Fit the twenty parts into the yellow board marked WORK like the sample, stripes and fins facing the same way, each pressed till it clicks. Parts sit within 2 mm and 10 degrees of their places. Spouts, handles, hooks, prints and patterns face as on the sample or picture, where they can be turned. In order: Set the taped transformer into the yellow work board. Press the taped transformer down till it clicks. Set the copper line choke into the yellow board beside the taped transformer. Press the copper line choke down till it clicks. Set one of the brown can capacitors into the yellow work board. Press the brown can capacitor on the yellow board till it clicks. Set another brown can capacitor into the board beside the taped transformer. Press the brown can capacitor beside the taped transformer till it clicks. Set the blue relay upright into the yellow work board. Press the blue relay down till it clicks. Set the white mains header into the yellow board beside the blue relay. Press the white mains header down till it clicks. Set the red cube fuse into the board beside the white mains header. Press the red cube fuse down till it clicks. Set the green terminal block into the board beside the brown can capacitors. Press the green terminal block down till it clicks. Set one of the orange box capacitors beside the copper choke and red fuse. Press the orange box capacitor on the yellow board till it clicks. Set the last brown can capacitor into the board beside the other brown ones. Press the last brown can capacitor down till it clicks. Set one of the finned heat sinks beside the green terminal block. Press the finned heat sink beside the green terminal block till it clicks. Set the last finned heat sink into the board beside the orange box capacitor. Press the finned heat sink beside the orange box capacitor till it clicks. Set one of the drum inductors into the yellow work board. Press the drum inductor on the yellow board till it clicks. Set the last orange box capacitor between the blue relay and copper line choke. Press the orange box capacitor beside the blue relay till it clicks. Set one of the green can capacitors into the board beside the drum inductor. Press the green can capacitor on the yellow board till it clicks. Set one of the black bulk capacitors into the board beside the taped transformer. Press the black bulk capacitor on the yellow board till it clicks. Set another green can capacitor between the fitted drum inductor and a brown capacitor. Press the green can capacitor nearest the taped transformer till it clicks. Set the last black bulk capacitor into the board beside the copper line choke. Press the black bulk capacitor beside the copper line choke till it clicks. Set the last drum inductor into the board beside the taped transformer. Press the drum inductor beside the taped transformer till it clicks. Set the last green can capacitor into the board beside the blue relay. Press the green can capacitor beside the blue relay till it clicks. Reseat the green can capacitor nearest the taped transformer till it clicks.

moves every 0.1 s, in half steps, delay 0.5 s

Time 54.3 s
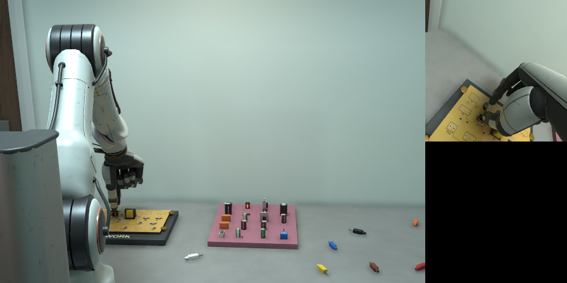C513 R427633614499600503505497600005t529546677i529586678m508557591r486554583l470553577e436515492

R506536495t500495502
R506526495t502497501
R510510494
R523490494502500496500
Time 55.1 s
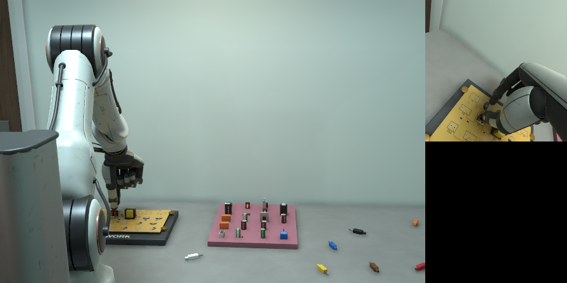C513 R427633614498600501505499600003t529548677i529586678m508557591r486554583l470553577e437515492

R606490484500498494500
R608496483499498493500
R611496483501498492500
R610496481501498492500
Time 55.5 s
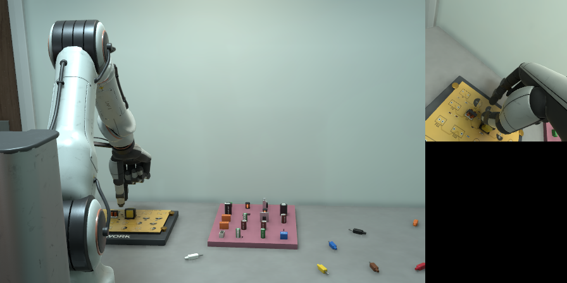C513 R439628612502600502504498600006t532544678i529586678m508557591r486554583l470553577e441512488

R605498482499498493500
R611498483499496493500
R609498484501496492500
R610500481501498492500
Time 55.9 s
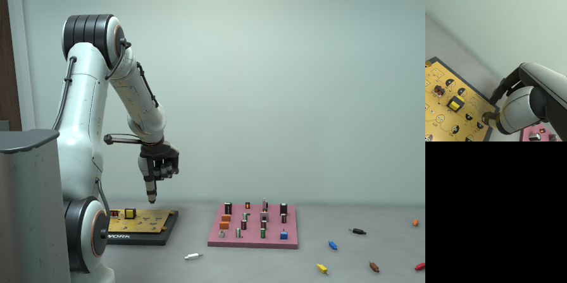C513 R463626609507600502502497600006t529544678i529586678m508557591r486554583l470553577e449511486

R605500482501498492500
R608498483501498492500
R606498484501498492500
R607498481499498493500
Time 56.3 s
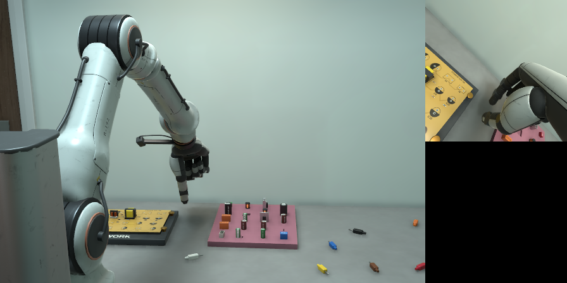C513 R487625606512599503499497600006t529544678i529586678m508557591r486554583l470553577e457512485

R605500482501498492500
R605502482501498492500
R598506483501498492500
R591508487502498493500
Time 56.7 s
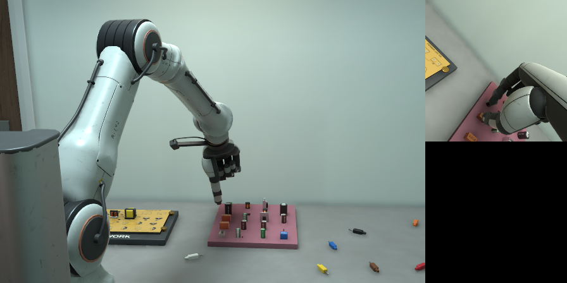C513 R511625602517598503497497600006t529544678i529586678m508557591r486554583l470553577e466515486

R575512487500498494500
R561518488500498494500
R543522492
R525520495
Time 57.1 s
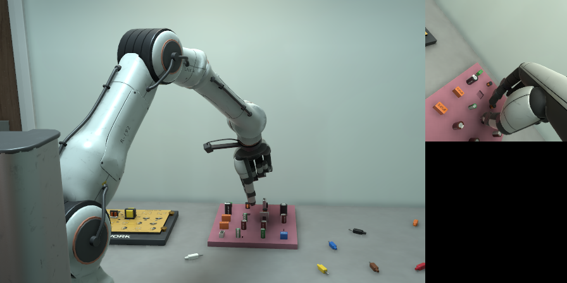C513 R535626599523597504495497600006t529544678i529586678m508557591r486554583l470553577e475520487

R510516497
R503508497500500497500
hold
hold
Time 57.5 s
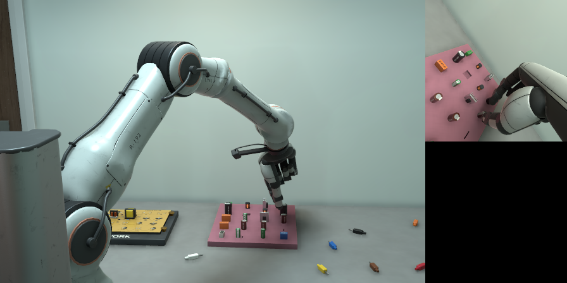C513 R551630597526597504493497600006t529544678i529586678m508557591r486554583l470553577e483526488

hold
hold
hold
R496498498
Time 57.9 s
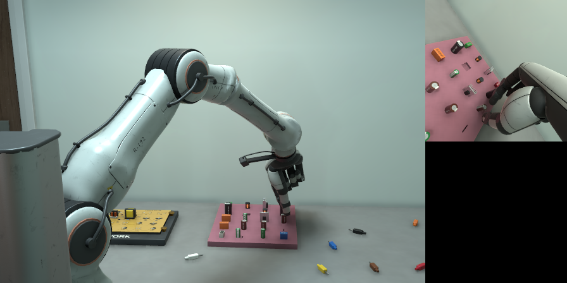C513 R553633596526596504493497600006t529544678i529586678m508557591r486554583l470553577e484527489

R493498498
hold
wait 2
R501504504500502500500
R501512510
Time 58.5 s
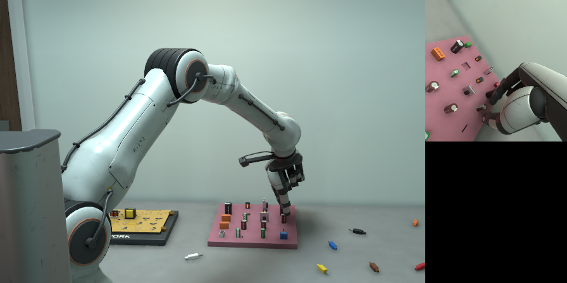C513 R553633596527596504493497600006t529544678i529586678m508557591r486554583l470553577e483527488

R498524507
R498528501502500499500
R499522498
R499514498
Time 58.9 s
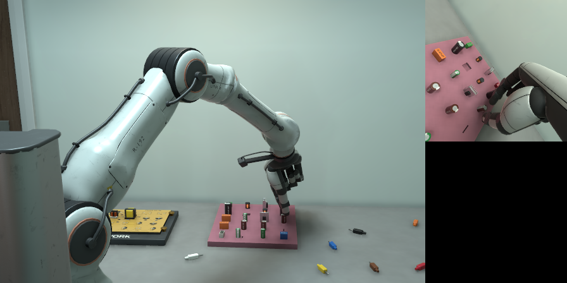C513 R553633596527596504493497600006t529544678i529586678m508557591r486554583l470553577e483527489

hold
R497500497
hold
R499498498
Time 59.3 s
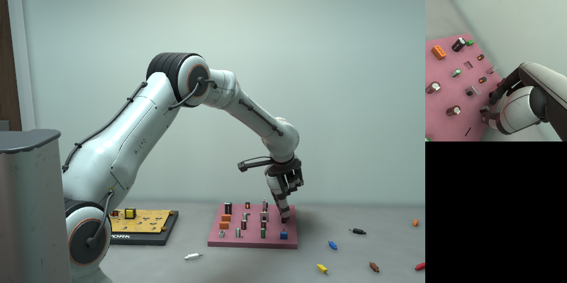C513 R553638598527596504494497600006t529544678i529586678m508557591r486554583l470553577e484530491

Rt499503500i501498500
Rt500504499i501497499
Rt500504499i501496499
Rt501503499i500496499
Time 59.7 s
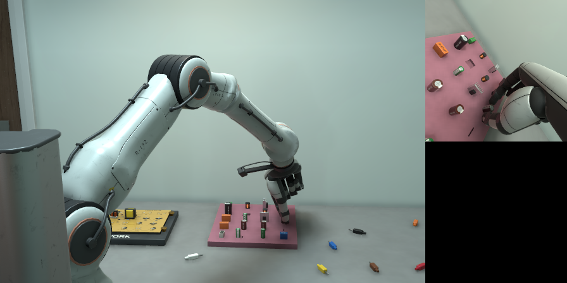C513 R553640598527596504494497600006t529544678i529586678m508557591r486554583l470553577e484530491

Ri500498500
Rt501503499i500498500
Rt501504499i500497500
Rt501504499
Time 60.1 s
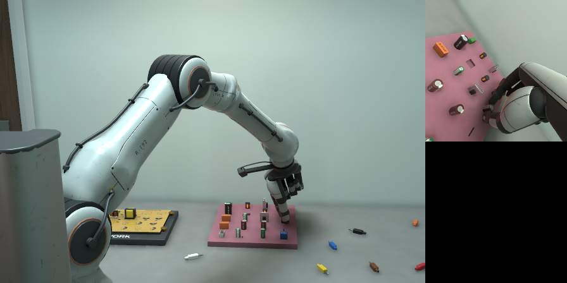C513 R553640598527596505494497600002t529548678i530584678m508557591r486554583l470553577e485530491

Rt501504499
Rt501505499
hold
hold
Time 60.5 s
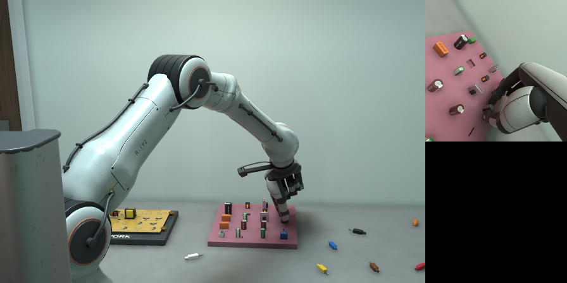C513 R553640598527596505494497600000t530549677i531583678m508557591r486554583l470553577e485530491

R499492498
R499484498
R499474498
R499472498
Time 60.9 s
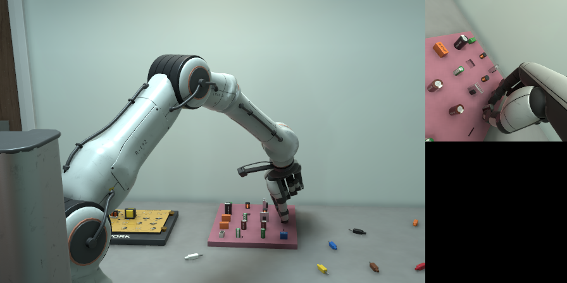C513 R553640598527596505494497600000t530549677i531583679m508557591r486554583l470553577e485530491

R499480498
hold
hold
hold
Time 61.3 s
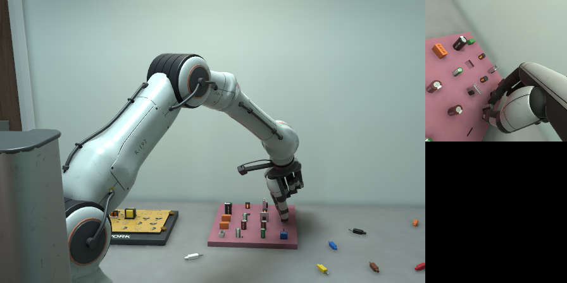C513 R553637598527596505494497600000t530550677i531583679m508557591r486554583l470553577e484529490

hold
hold
hold
hold
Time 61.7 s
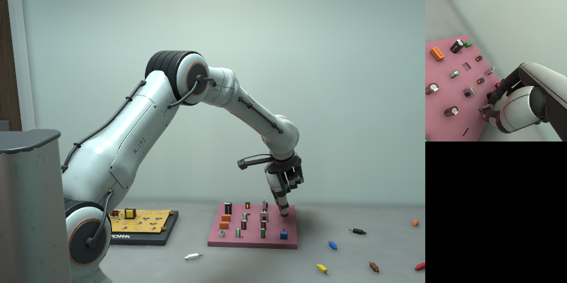C513 R553635598527596505494497600000t530550677i531583679m508557591r486554583l470553577e484528490

hold
R496486498
R489472499500496500500
R472460500500488500500
R454458502501478502500
R430462504501466502500
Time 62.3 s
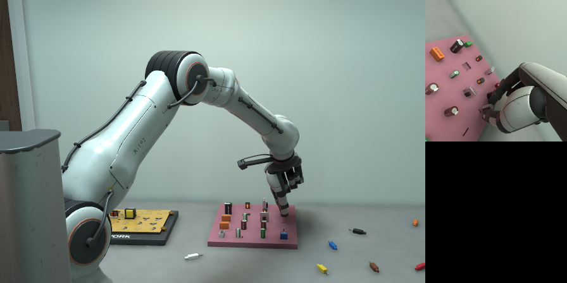C513 R553635598527596505494497600000t530550677i531583679m508557591r486554583l470553577e484528490

R413470505500458500500
R400480505501454502500
R397486505500450503500
R396492506500448503500
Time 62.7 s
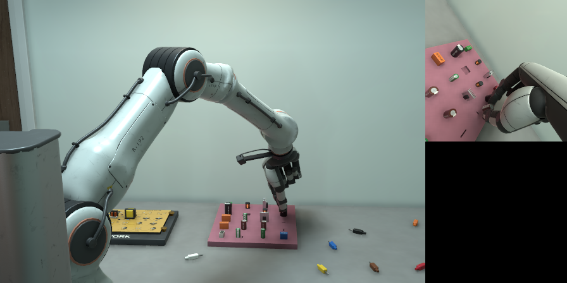C513 R549629598527596506488497599000t530550677i531583679m508557591r486554583l470553577e481525488

R396496506500448503500
R396496506500450506500
R397496508500450506500
R397498508498450504500
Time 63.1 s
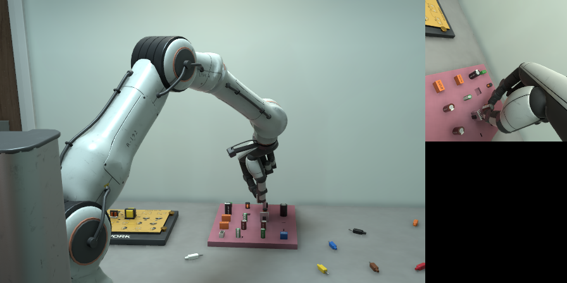C513 R529623600524596515457496590000t530550677i531583679m508557591r486554583l470553577e476520486

R394498508498448504500
R394500508500448503500
R400502508500450503500
R400508508498450504500
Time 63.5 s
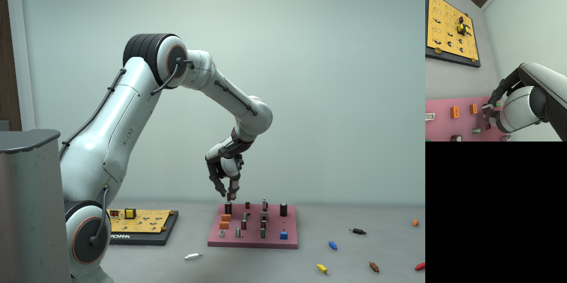C513 R507622602516596523426496568000t530550677i531583679m508557591r486554583l470553577e473521489

R408514509498454504500
R418524508498460504500
R434530506498468504500
R457536502500478503500
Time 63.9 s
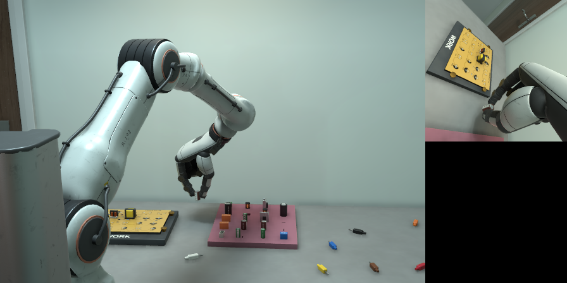C513 R483622605506596527406496535000t530550677i531583679m508557591r486554583l470553577e469524495

R474538501498486501500
R489530499
R497520497
R500510497501500502500
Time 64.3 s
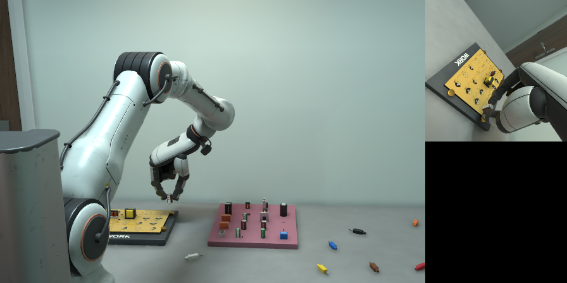C513 R464626607496596527400495504000t530550677i531583679m508557591r486554583l470553577e465532503

hold
hold
hold
hold
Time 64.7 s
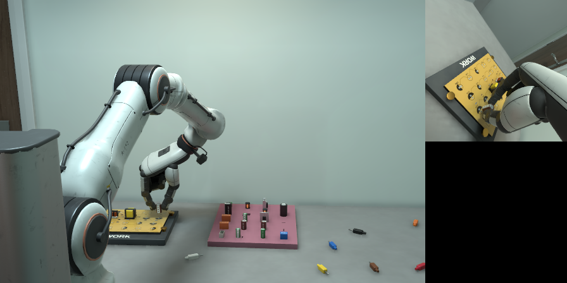C513 R459634607493597525400494495000t530550677i531583679m508557591r486554583l470553577e464536507

hold
R502498499
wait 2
R500496497
hold
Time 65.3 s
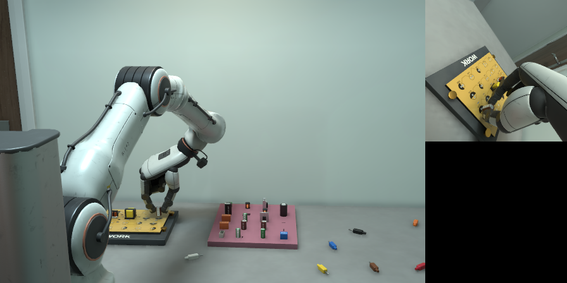C513 R459635607492596526400494495000t530550677i531583679m508557591r486554583l470553577e465536507

R500498497
R500502497
R500502497501500502500
R500502497
R500502497
R499504498
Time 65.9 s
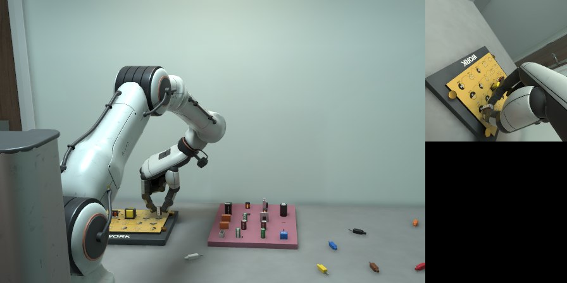C513 R459634607492596526400494495000t530550677i531583679m508557591r486554583l470553577e465536507

R500504500
hold
R500498497
hold
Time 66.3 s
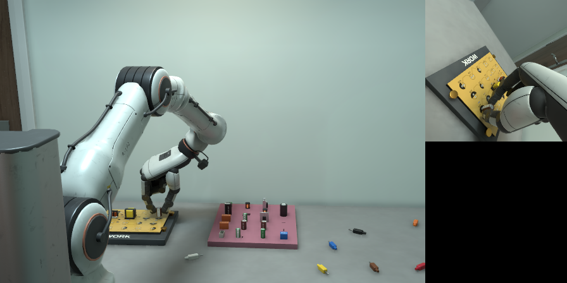C513 R459635607492596526400493495000t530550677i531583679m508557591r486554583l470553577e465537507

hold
Rt503496500i500499500
Rt505496500i500499500
Rt505497499i500499500
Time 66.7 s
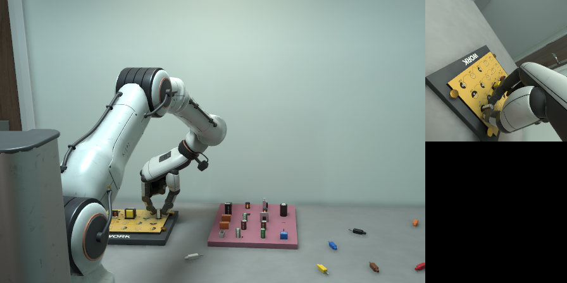C513 R459636607492596526400493495000t530550677i531583679m508557591r486554583l470553577e465537507

Rt501498500
Rt498499500i500501500
Ri500502500
Rt498501500
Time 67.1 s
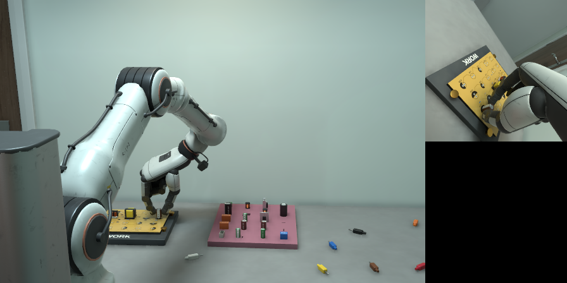C513 R459636607492596526400493495002t533547677i531583679m508557591r486554583l470553577e465537507

Ri500500499
Rt498500500i499500500
Rt498500500i499501500
hold
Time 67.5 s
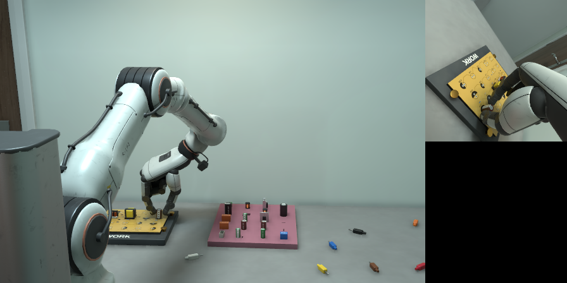C513 R459636607492596526400493495004t533545677i531584679m508557591r486554583l470553577e465537507

Rt498500500i500502500
hold
R500494497i500500499
R502484499499500498500
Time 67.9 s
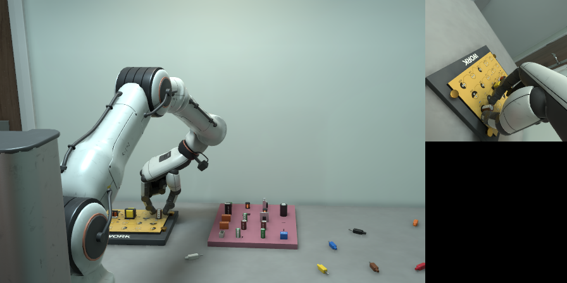C513 R459636607492596526400493495004t531546677i530585679m508557591r486554583l470553577e465537507

R500474500496500498500
R496472501490500498500
R491478502483498496500
R483488504478498492500
R477496506475500492500
